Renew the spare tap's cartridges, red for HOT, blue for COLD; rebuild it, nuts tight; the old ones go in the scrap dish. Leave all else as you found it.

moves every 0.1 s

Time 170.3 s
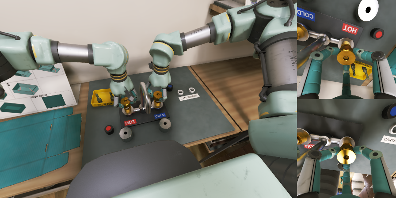C550 R514608345499600500600501491038t500473646i523514646m476514646e579524332 L475609334500600500453500412038t500526645i523486646m476486646e414532302 E486551

R502499499
R500501498
R499502498
R499503498
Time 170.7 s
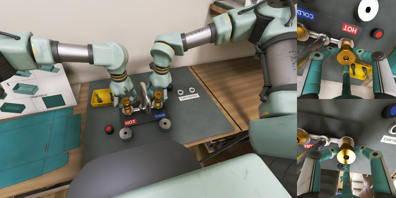C550 R514609345499600500600501491038t500473646i523513646m476514646e579524332 L475609334500600500453500412038t500526645i523486646m476486646e414532302 E486551

R499502499
R500503499
R500503499
R500504499
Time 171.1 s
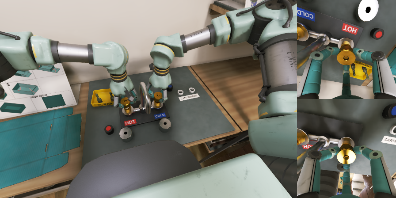C550 R514610345499600500600501491038t500473646i523513646m476514646e579525332 L475609334500600500453500412038t500526645i523486646m476486646e414532302 E486551

R499505498
R499505498
R499505498
R499505499
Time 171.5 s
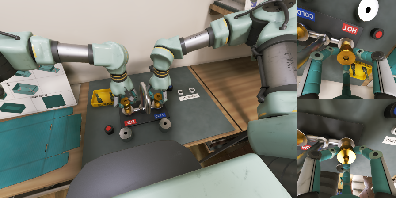C550 R514612345499600500600501491038t500473646i523513646m476514646e579526333 L475609334500600500453500412038t500526645i523486646m476486646e414532302 E486551

R499505499
R499505499
R500505499
R500505499
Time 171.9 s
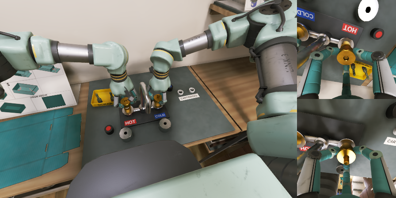C550 R514614345499600500600501491038t500473646i523513646m476514646e578528333 L475609334500600500453500412038t500526645i523486646m476486646e414532302 E486551

R500505499
R499505498
R499506498
R499506498499500500500
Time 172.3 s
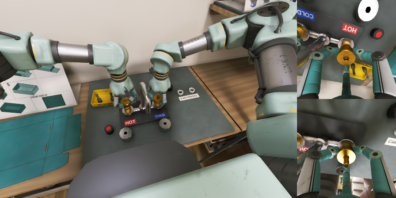C550 R514616345499600500600501491038t500472646i523512646m477513645e578529334 L475609334500600500453500412038t500526645i523486646m476486646e414532303 E486551

R500504499498500500500t500527488i467482479m530483482
R500504499497500501500
R500505499
R501504498
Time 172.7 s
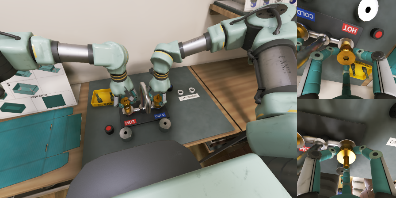C550 R514616345498600498600502491038t500473646i523513646m476514645e579530334 L475609334500600500453500412038t500526645i523486646m476486646e414532303 E486551

Lt500477489m533517479
hold
R500503498500500499500
R500499499500500500500
